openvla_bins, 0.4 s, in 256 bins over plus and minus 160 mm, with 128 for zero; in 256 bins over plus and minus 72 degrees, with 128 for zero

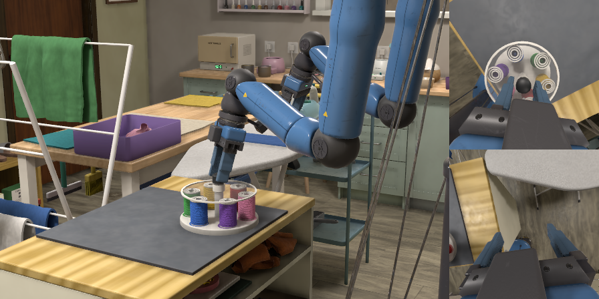R 182 -99 2075, -29 87 40, 51 -22 83, 94. L -14 60 1710, -23 96 15, -35 -23 91, 42. Base. Camera 604, -1 -97 -24

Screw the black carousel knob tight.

128 128 128 128 128 128 255 128 130 128 135 133 110 113 128 128 128
